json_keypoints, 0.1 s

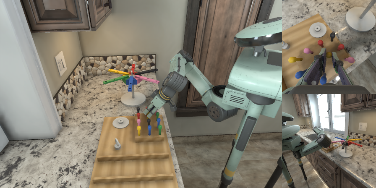R 530 220 103, 53 3 -85, 6 -100 0, 17. Base. Camera 146 832 654, 49 -70 -52, -82 -57 -2
{"arm": {"points": [466.5, 216.9, 205.1, 528.7, 238.7, 103.1, 530.8, 202.2, 103.2]}, "base": [0.0, 0.0, 0.000]}

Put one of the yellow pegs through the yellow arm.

{"arm": {"points": [466.5, 217.0, 227.1, 528.8, 236.4, 125.1, 530.6, 204.5, 125.2]}}
